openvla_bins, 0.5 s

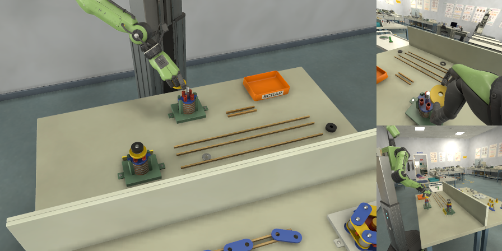R -31 -151 1246, 35 51 79, 46 64 -62, 31, tips 16 15 108, 16 78 108, 6 45 64, -11 43 56. Base. Camera 1749, -1 -69 -72

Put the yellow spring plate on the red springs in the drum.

130 129 130 128 129 130 40 128 128 128 128 128 128 128 128 128 128 128 128 128 128 128
